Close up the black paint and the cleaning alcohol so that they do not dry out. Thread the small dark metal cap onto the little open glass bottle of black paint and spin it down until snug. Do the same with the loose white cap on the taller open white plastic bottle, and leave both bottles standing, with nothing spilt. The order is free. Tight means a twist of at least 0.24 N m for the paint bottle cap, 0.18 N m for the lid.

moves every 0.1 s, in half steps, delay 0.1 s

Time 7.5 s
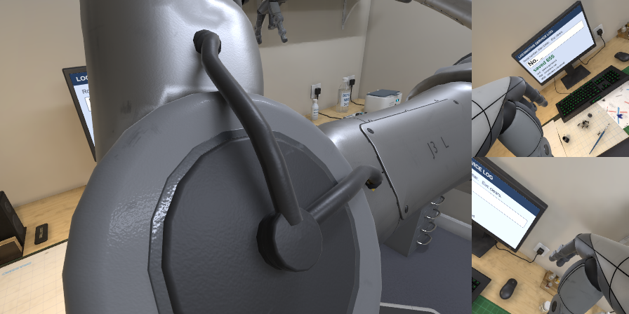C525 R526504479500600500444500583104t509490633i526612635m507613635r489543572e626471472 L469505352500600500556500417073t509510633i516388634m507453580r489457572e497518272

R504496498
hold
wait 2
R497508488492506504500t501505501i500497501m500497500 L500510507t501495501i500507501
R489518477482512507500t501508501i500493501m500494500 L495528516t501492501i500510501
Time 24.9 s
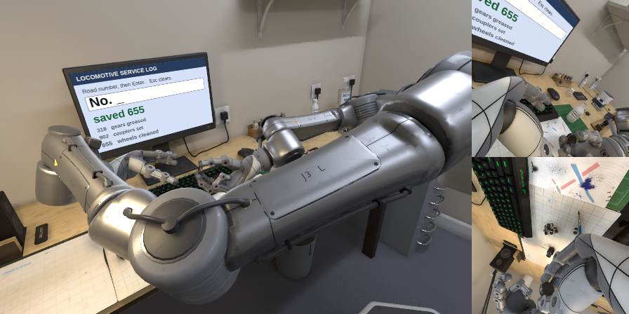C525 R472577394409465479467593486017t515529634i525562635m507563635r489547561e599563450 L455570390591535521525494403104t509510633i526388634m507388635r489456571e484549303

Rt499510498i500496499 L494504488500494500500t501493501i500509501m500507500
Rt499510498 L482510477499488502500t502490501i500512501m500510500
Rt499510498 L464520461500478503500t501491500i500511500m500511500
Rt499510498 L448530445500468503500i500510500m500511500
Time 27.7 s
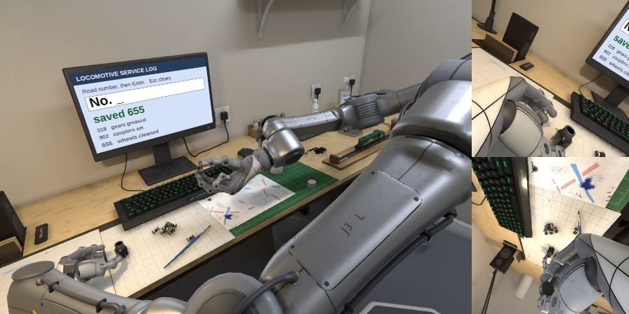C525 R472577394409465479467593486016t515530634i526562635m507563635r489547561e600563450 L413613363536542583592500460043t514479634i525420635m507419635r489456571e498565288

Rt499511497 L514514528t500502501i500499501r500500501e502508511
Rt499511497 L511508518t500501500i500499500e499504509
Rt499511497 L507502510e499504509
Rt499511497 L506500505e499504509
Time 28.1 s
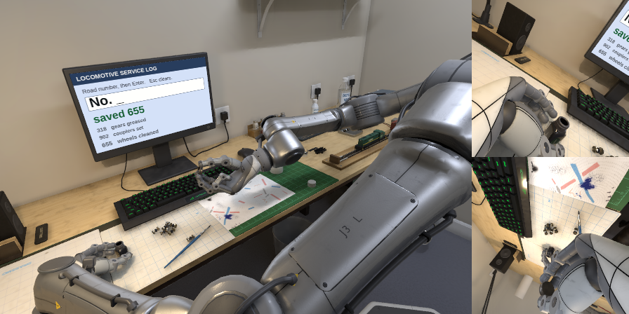C525 R472577394409465479467593486016t515530634i526562635m507563635r489547561e599563450 L416617369536542583592500461041t514478634i526421636m507420635r489456571e498568289

Rt498511497
Rt498511497
Rt498511497
Rt498511497 Lt500498500i500502500m500501500
Rt498511498 Lt501495500i500504500m500504500
Rt498511498 Li500504500
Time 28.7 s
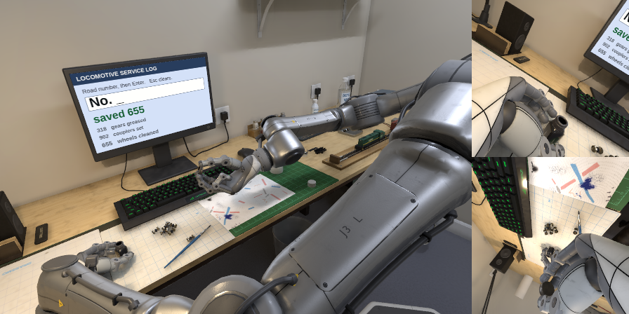C525 R472577394409465479467593486016t515530634i526562635m507563635r489547561e599563450 L416617370536543583592500461040t514477634i526421635m507421635r489456571e498568289

Rt498511497 Lt501496500i500504500m500504500
Rt498512497 Lt501497500i500504500m500504500
Rt498512497 Lt500497500i500504500m500504500
Rt498511497 Lt501497500i500504500m500504500
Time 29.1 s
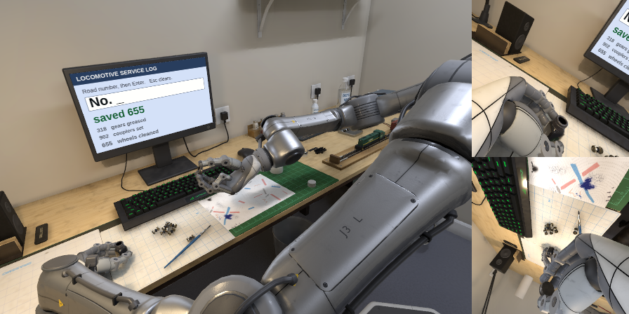C525 R472577394409465479467593486016t515530634i526562635m507563635r489547561e599563450 L416617370536543583592500461030t515472634i526427635m507426635r489456571e498568289

Rt498511497 Lt501497500i500504500m500504500
Rt498511497 Lt501496500i500504500m500504500
Rt498511497 Li500505500m500504500
Rt498511497 Lt500501500i500505500m500499500
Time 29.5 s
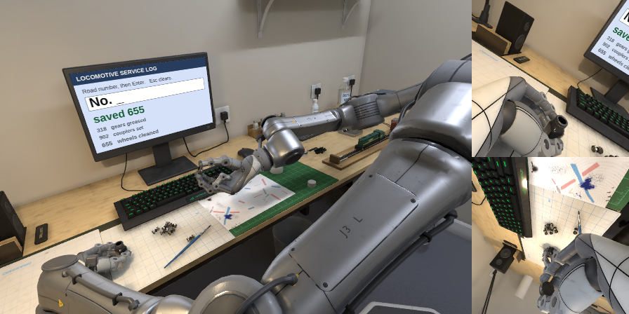C525 R472577394409465479467593486016t515530634i526562635m507563635r489547561e599563450 L416617370536543583592500461022t515469634i526431635m507430635r489456571e498568289

Rt498511497 Lt500493498i499503499m500503499r500500499
Rt498511497 Lt502480494i499508497m500508497r500500497
Rt498511497 Lt504468488i498513495m499514494
Rt498511497 Lt503468487i498515494m499515493r500500497
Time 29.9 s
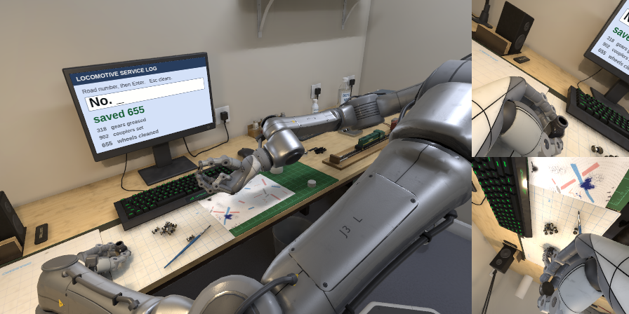C525 R472577394409465479467593486016t515530634i526562635m507563635r489547561e599563450 L416618370536543583592500461020t515468634i525433635m507432635r489456570e498568289

Rt498511497 Lt503468487i497516494m499516493r500500497
Rt498511497 Lt503469487r500500497
Rt498511497 Lt503469487r500500497
Rt498511497 L503498500500498500500t503469487r500499497
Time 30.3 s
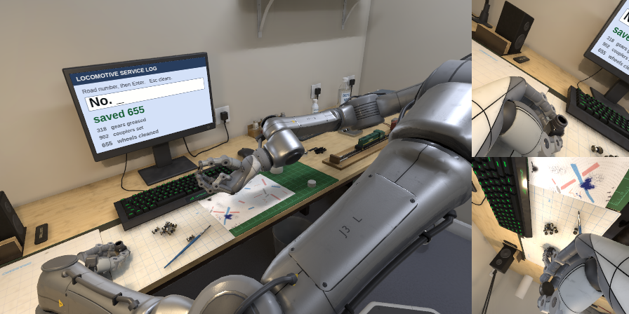C525 R472577394409465479467593486016t515530634i526562635m507563635r489547561e599563450 L416618370536542583592500460018t516467633i525433635m506432635r489456566e498568289

Rt498511497 Lt503469487r500499497
Rt498511497 Lt503469487r500499497
Rt498511498 Lt503469487r500499497
R504498501501498498500t498511498 L503492500t503469487
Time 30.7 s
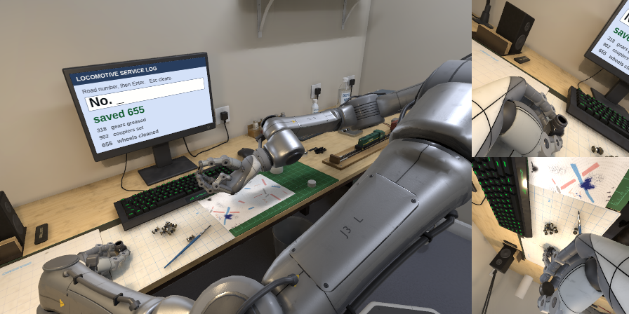C525 R472577394409465479467593486016t515530634i526562635m507563635r489547561e599563450 L416618370535543583592500461018t516467633i525433635m506432635r489455563e499568289

R515496506508496493500t498512497e493456522 L503478500t503469487r500499498
R530494517516492485500t498512497e493420544 L508462503502502501500t502474490i498514495m500513495r500499499
R550490529529484474500t498512497e490362565 L520450510502508501500t501479493i499512496m500511496
R568488540539480464500t498511497e490314565 L539450521500518500500t501478492
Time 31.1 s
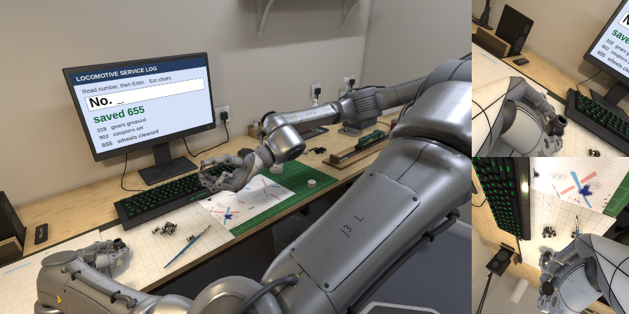C525 R476577396407474473475596492016t515530634i526562635m507563635r489547561e599548459 L417613370536542583592500460018t516467634i525432635m506432635r489454560e498564285

R575486547543478457500t498511497e493300544 L561460535500530500500t501477492
R572484547545476456500t498511497e501324523 L580476546500538500500t501474490i498514495m499513494e492496514
R570484546545476456500t498512497 L587484551500540500500t502471489i497515495m499515494e490506517
R573486543545476456500t498512497 L588488552500542500500t502469487i497516494m499516493e488508523
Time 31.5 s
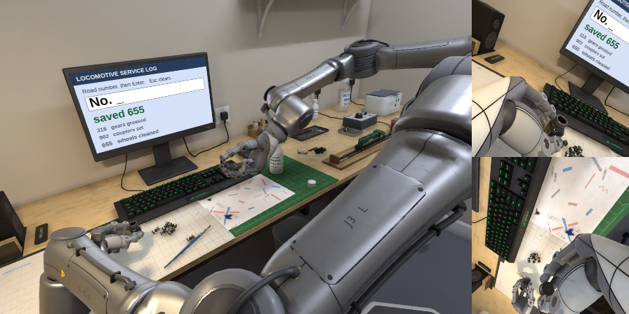C525 R488576404410506458499599517016t515530634i526562635m507563635r489547561e599519466 L428607377550543575583500444019t516467634i526433635m507432635r489453560e498562285

R575486543547474453500t498511497 L593486556500544500500t502469487m500515493e484506533
R575486543547472453500t498511497 L596486558500546500500t502469487
R572488540544474453500t498512497 L593488556500544500500t502469488
R571488539544476453500t498512497 L590488556500544500500t504468487i498517494m499516493
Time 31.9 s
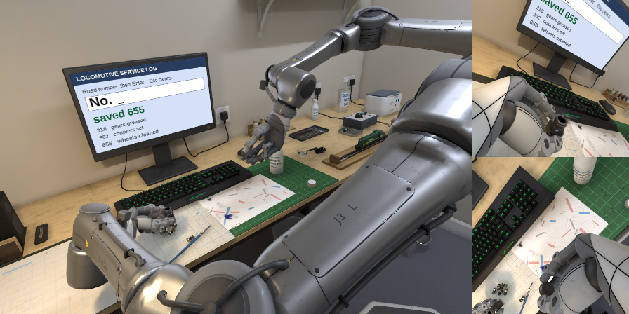C525 R504576413427548452523584550016t515530634i526562635m507563635r489547561e602500467 L448605388571543556562500422018t516467633i525433635m507432635r489453560e495563289

R572490537547474453500t498512497 L592488557500544500500t504467487
R573490539550474452500t498511497 L598486559500546500500t504467487e482512559
R572492537547476453500t498511497 L600486560500546500500t504467487e483510564
R568492535545476456500t498512497 L600486560500546500500t504467487e484512570
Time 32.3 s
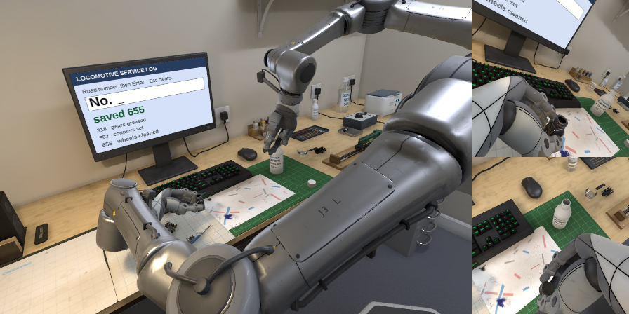C525 R520575422456582464534552578016t515530634i526562635m507563635r489547561e601488461 L467603399585543531535500406018t516467634i526433635m507432635r489453560e493565298

R567496534545476456500t498512497 L595488560500544500500t504467487e487516575
R564502532542478459500t498512497 L594488558500542500500t504467487e489518579
R552516523536482464500t498511497 L596488558502544501500t504467486e493518584
R539530518526488474500t498512497 L599488558502544501500t504467486e496518591
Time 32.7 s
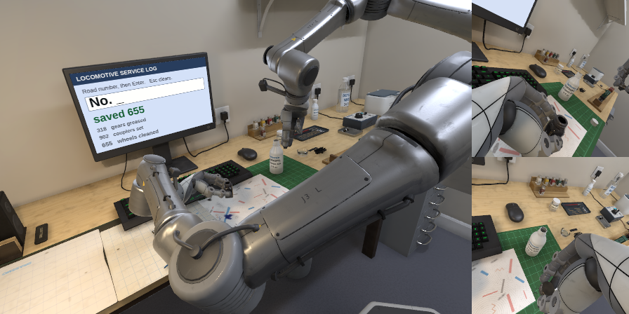C525 R536576432490599491529512595016t515530634i526562635m507563635r489547561e595479449 L490601411591542499499500400018t516467634i526433635m507432635r489453560e489569316

R523534509515494486500t498512497 L598488559500542500500t504467486e498514595
R512526504506498495500t498512497 L596488558500542500500t504467486
R506512499t498512497 L599488558500542500500t504467486
Rt498512497 L599488558500542500500t504467486
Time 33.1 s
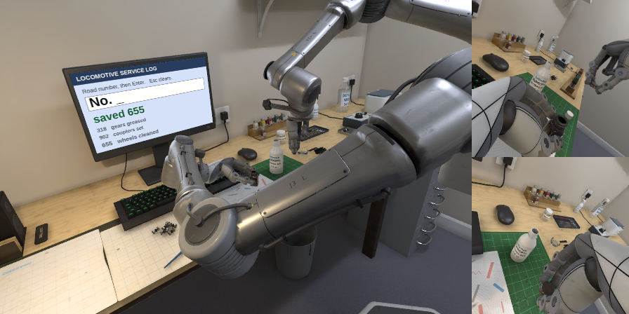C525 R540582434499600500525500597016t515530634i526562635m507563635r489547561e592482447 L510599423586542471468500405018t516467634i526433635m507432635r489453560e490572336

Rt498512497 L596488555502540501500t504468487
R503498500t498512497 L585490547502536501500t503469488m499515494
Rt498512497 L564492534500528500500t503473490i498514495m499513494
Rt498512497 L543494522500518500500t502476491i498513496m500512495
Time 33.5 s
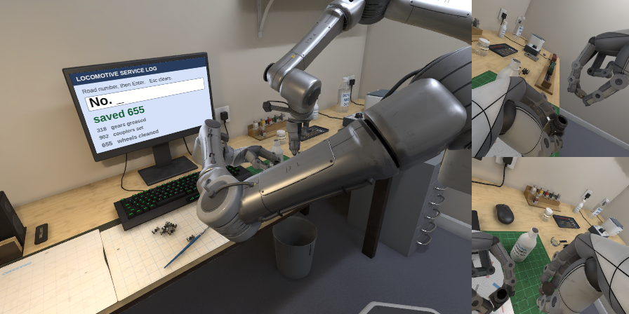C525 R540582434500600500525500597016t515530634i526562635m507563635r489547561e592482446 L526597432576542451445500416018t516467634i526433635m507432635r489453560e493573352

Rt498512497 L520496510t502476491m500512495
Rt498512497 L509496501502502501500t502476492i498512496
Rt498512497 Lt502476492
Rt498512497 Lt502476492
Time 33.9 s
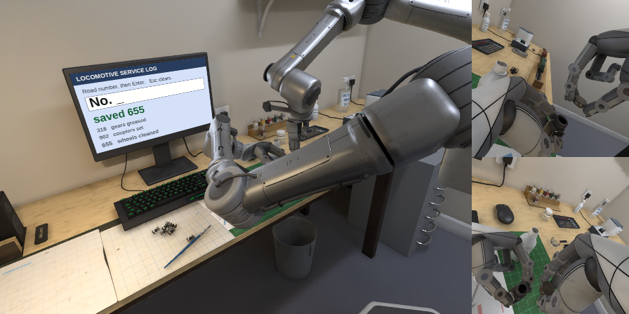C525 R540582434500600500525500597016t515530634i526562635m507563635r489547561e592482446 L531597435571542444438500421019t516467634i526433635m507432635r489453560e495573358

Rt498512497 Lt503476491
Rt498512497 Lt503476491
R504500501t498512497 Lt503476491
Rt498512497i499496499 Lt503476491
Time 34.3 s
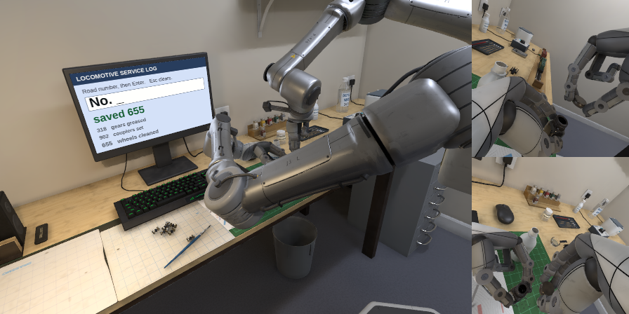C525 R540582434500600500525500597016t515530634i526562635m507563635r489547561e592482447 L531597435571542444438500421019t516467634i526433635m507432635r489453560e495573358

Rt498512497 L503498500t503476492
Rt498512497 Lt503476492
Rt498512497 Lt503476492
Rt498512497 Lt503476492
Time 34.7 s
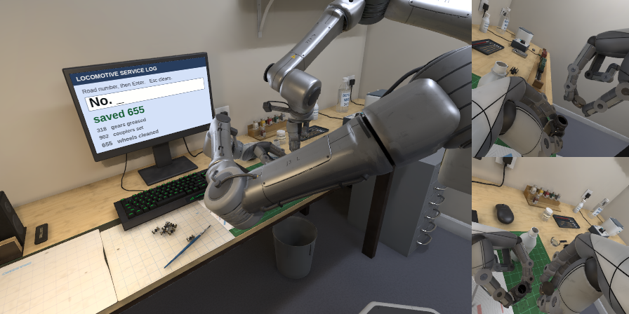C525 R540583434500600500525500597016t515530634i526562636m507563635r489547561e592482447 L531597435572542445439500421019t516467634i526433635m507432635r489453560e495573358

R498500499t498512497 Lt503476492
R491502499t498512497 Lt503475492
R480506500t498512497 Lt503475491
R468510499t498512497 Lt503475491
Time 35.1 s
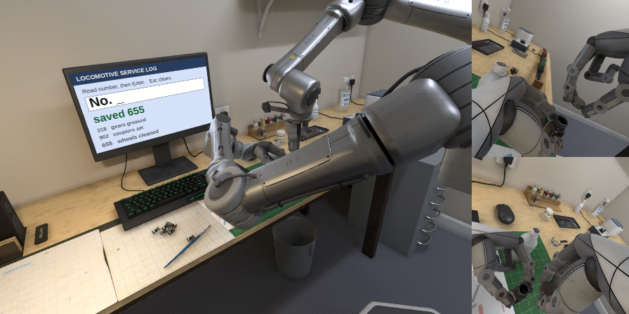C525 R538583434500600500525500597016t515530634i526562636m507563635r489547561e591484446 L531597435572543445439500421019t516467634i526433635m507432635r489453560e495573358

R470510500t498512497 Lt503476491
R478506499t498512497 Lt503476491
R491506499t498512497 Lt503476491
R500508497t498512497 Lt503476491
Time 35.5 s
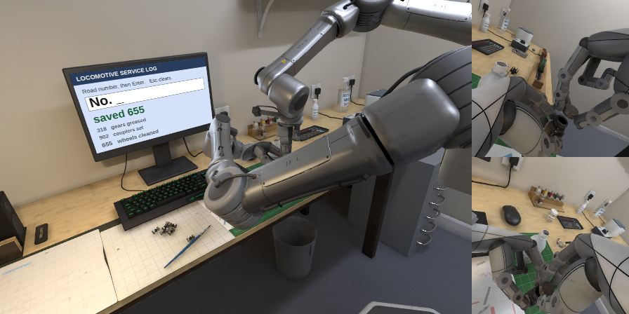C525 R532585434500600500525500597016t515530634i526562636m507563635r489547561e588488444 L531597435572542444439500421019t516467634i526433635m507432635r489453560e495573358

R503510500t498512497 Lt503476492
R502510501t498512497 Lt503476492
R503512500t497512497 Lt503476492
R503510500t497512497 Lt503476491
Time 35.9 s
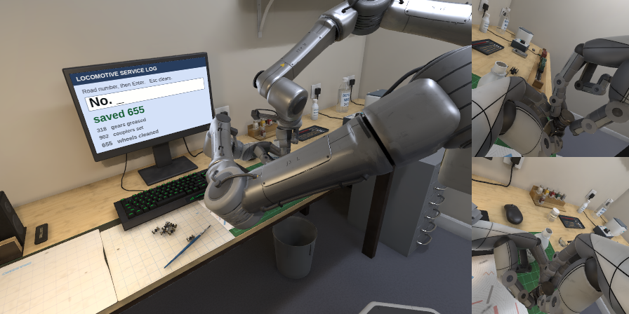C525 R532588434500600500525500597016t515530634i526562636m507563635r489547561e588489443 L531597435572542445439500421019t516467634i526433635m507432635r489453560e495573358

R503506500t497512497 Lt502476492i498512496
Rt497512497 Lt503473491i498514496m499513495
Rt498512497 Lt503470489i498515495m499515494
Rt498512497 Lt504467487i497517494m499516493
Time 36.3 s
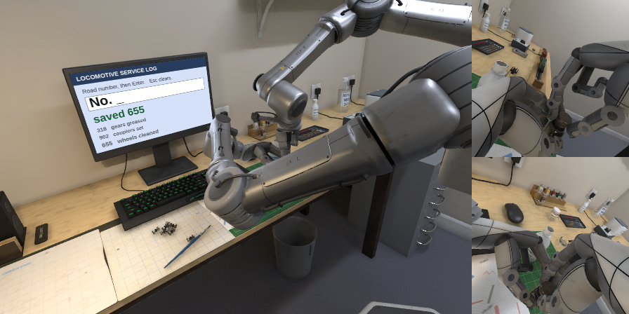C525 R532589434500600500525500597016t515530634i526562636m507563635r489547561e587490443 L531597435572542444439500421018t516467634i526433635m507432635r489453560e495573358

Rt498512497 Lt504466486i497518494m499517493
R503502500t498512497 Lt504466486
R502502501t498512497 Lt504465486
R503500502t498512497 Lt504465486i497518493m499517492
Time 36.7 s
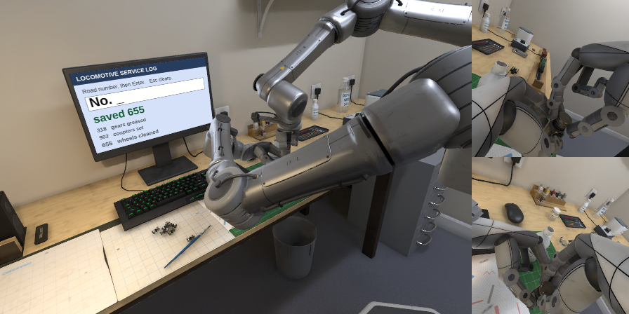C525 R532589434500600500525500597016t515530634i526562636m507563635r489547561e587490443 L531597435572542444439500421018t516468634i526434636m507433636r489453560e495573358

R506500502t498512497m500495499 Lt504464485m499518492
R507500498t498512497 Lt504464485
R506500495t498512497 Lt504464485
R504500495t498512497m499494498 Lt504464485
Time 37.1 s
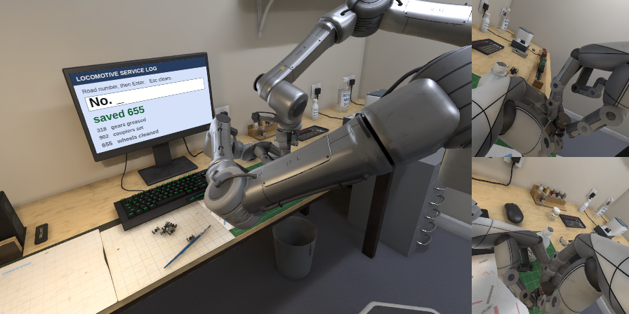C525 R532589434500600500525500597016t515530634i526562636m507563635r489547561e588490444 L531597435572542444439500421018t516467634i526434636m508433636r489453560e495573358

R501500496t498512497m499494497 Lt504464485
R498500496t498511497 Lt504464485
R498498499t497511497 Lt504464485
R500498500t497511497 Lt504464485
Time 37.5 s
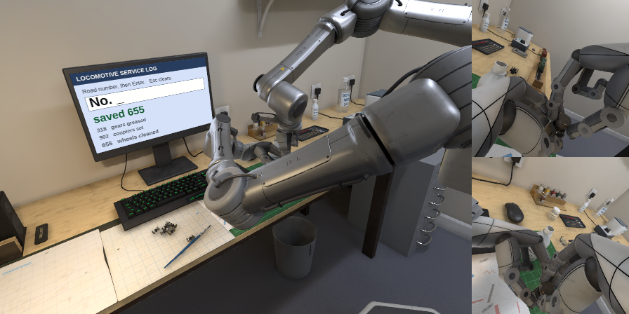C525 R532589434500600500525500597016t515530634i526563636m507563635r489547561e587490443 L531597435571543444439500421018t515468634i526434636m508433636r489453560e495573358

R504498501t497511497 Lt504464485
Rt497511497 Lt504464485
Rt497511497 Lt504465486
Rt497511497 Lt503472490i497513495m498513494
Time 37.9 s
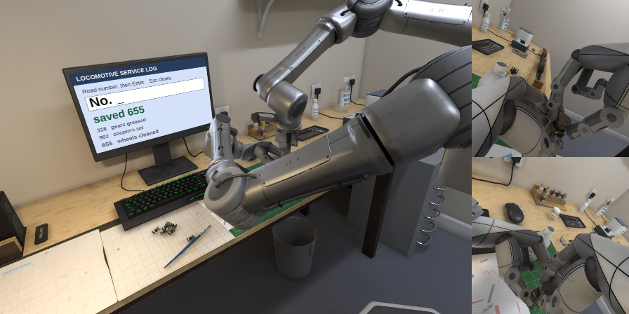C525 R532589434500600500525500597016t515530634i526563636m507563635r489547561e587490443 L531597435572542444439500421018t516468634i526434636m508433636r489453560e495573358

Rt497511497 Lt503473491i497513496
Rt497512496i499495498 Lt503474491i498512496m498513495
R503498500500512500500t498519494i498492497m500490496 Lt503476492m499511495
R503498500500530500500t499522493i498490496m500489495 L503498500500496500500t502477493i498511497m499511496
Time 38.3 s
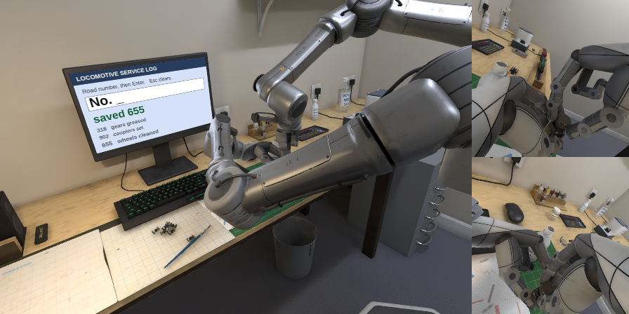C525 R532589434500600500526500597016t515530634i526563636m507563635r489547561e587491443 L531597435572542444439500421019t515468634i526434636m507433636r489453560e495573358

R503500500500548500500t499523493m499488495 L501498498500494500500t502478494
R503500500500562500500t499523493e486552499 L502498497500494500500t502478494i498510497m499510496
R503498500500570500500t499523493e492568511 L502498497499494502500t502478494
R506498499500574500500t499523493e492580514 L503498500499492502500t502479494
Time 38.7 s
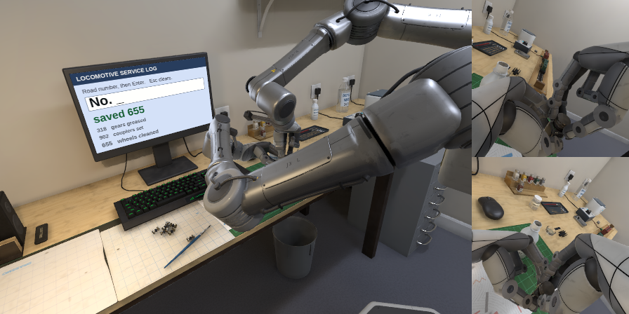C525 R532589434500600500560500580015t515531634i527562635m506563635r489547561e585500443 L531597435573542447441500419019t515469635i526434636m507433636r489453560e495573356

R504500501500574500500t499522493 L503498500500492500500t502479494
R504500501499572502500t498522492m500487494 L502500497500492500500t502479494m500509496
R504500498499572502500t498523492 L502498497500492500500t502477493m500510496
R504500498500572500500t498523492i497491497 L502498497500492500500t502479493
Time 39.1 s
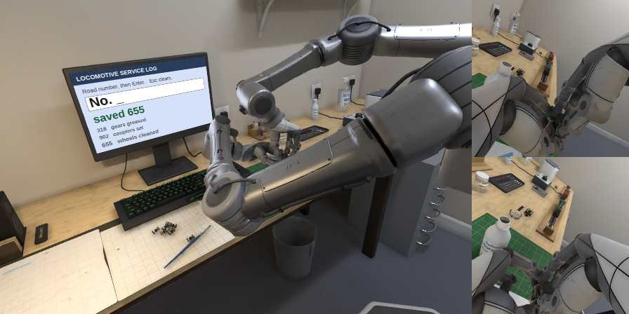C525 R532589434500600500592500539015t515531634i527561635m506563635r489547561e584511445 L531597435576542451446499416019t515469635i526434636m507433636r489453560e494574353

R504498501500572500500t498523492e501536506 L502498497501492498500t502476492i498511496e499504494
R504500501499572502500t498523492 L502498497501492498500t502480494i499509497m499509496e495498489
R503500500499572502500t498522493 L504498498500492500500t502478493i498511496m499510495e497500490
R503498500499574502500t498522492 L504498498500492500500t502476492i498512496m499512495
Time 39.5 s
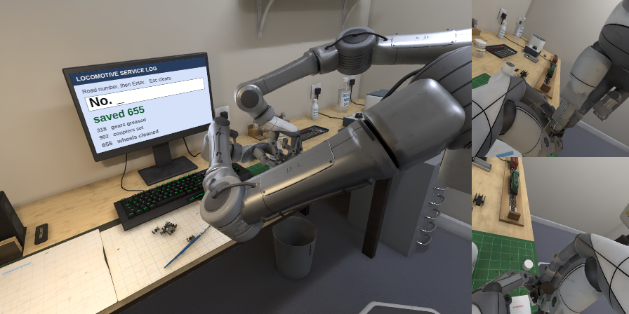C525 R532590434500600500599500487015t515531634i526562636m507563635r489547561e586518448 L531597435579542455451500413019t515468635i526434636m507433636r489453560e493574350

R503498502499572502500t498522493i498489496 L502498497500494500500t502474491i498513496
R502498501499572502500t498522493 L502498497500494500500t502474491
R503500500499572502500t498522493 L504498498500492500500t502474491i498513495m499513495
R504500501500574503500t498522493 L504498498500492500500t502475491
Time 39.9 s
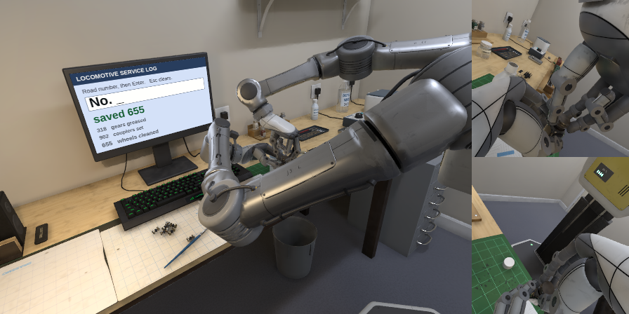C525 R532590433501600500579499439015t515531634i527562636m507563636r489547561e591522457 L531597435581542459455500411018t516468635i526434636m507432636r489453560e493575347

R504498501500574503500t498522493 L504498495500492500500t502474491
R503498502499572502500t498522493 L504498495502494501500t502474491
R502498501499572502500t498522493i497490497 L502498497500494500500t502475491
R502500501499574502500t498522493 L502498497500492500500t502475491i497514495
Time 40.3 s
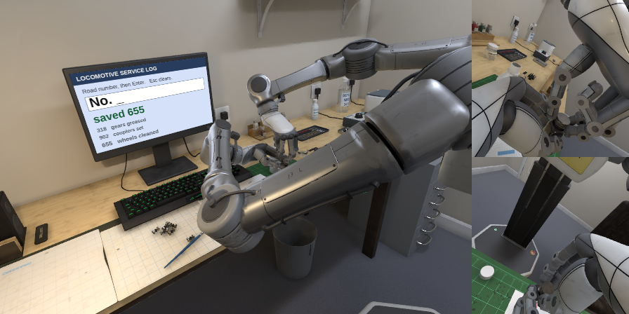C525 R532590433501600500544500410015t515531634i527562635m507563636r489547561e599523466 L531597435582543463459500409018t516467634i526433636m507432636r489453560e493575345

R502500501500574503500t498522493e559496551 L502498497500492500500t501475491
R504498501500572503500t498522493i498489496 L502496497500492500500t501475491
R504498501500572503500t498521493 L500496497500492500500t501475492
R504500501498574503500t498521493 L500496497501492498500t501475492
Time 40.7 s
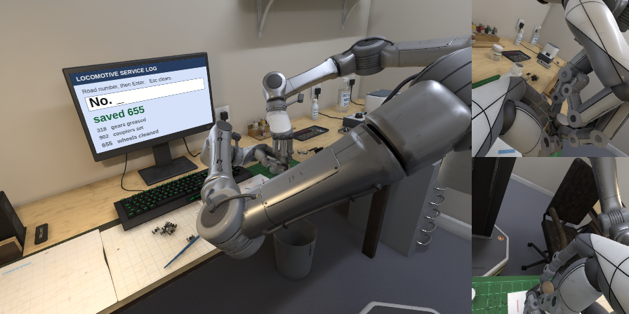C525 R532590433501600501486501401015t515532634i527563636m507563636r489547561e614521478 L531597435585542468464499407019t516467634i525433636m507432636r489453560e493576341

R503500502498574503500t497521493 L500498497501492498500t501475492
R503500502500572503500t497521493 L501498498500492500500t501475491
R504498501500564503500t497521493 L500496497500494500500t501475491
R506498499500552503500t497521493 L501496496500494500500t501475492
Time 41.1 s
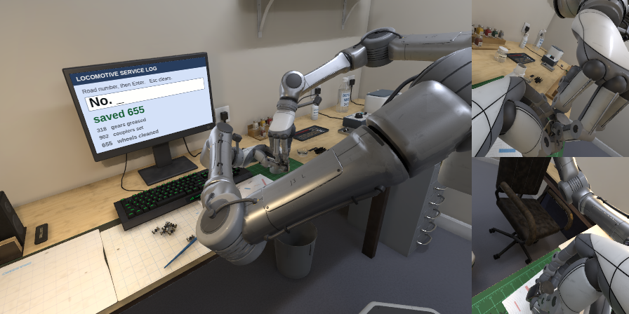C525 R532590433501600500443501418015t516532634i527562636m507563636r489547561e620515483 L531597435586542471469500405019t516468635i525433636m507432636r489453560e493577339

R506498499500534503500t497521493 Lt501475492m499514494
Rt497521493 Lt501475492
Rt497521493 Lt501475492
Rt497521493 Lt500475492
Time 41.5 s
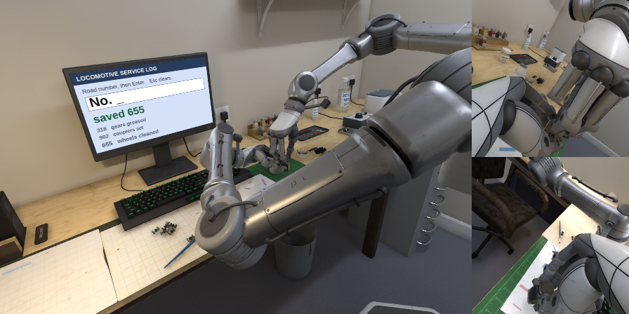C525 R532590433500600500424500435015t515532634i527562636m507563636r489547561e622507483 L531597434587542474471500404018t516467635i525433636m507432636r489453560e493577337

Rt497521493 L503498500t500475492
Rt497521493m499486493 Lt500475492
R503496500t497521493 Lt500475491
R503494500t497521493 Lt500475491
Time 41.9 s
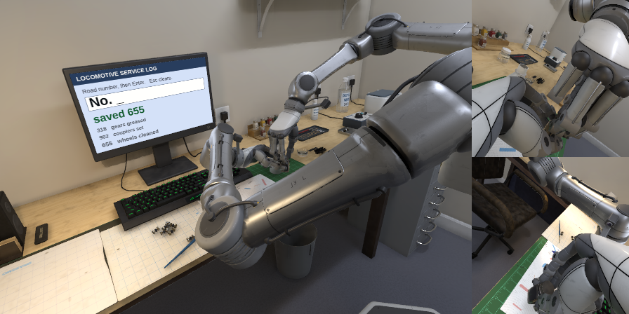C525 R532590433500600500424500435015t515532634i527562636m507563636r489547561e622507483 L531597434587542474471500404019t516467635i525433636m507432636r489453560e493577337

R503492500500500500500t497521493 Lt500475491
Rt497521493 Lt500475491
Rt497521493 Lt500475492
R503494500t497521493 Lt500475492
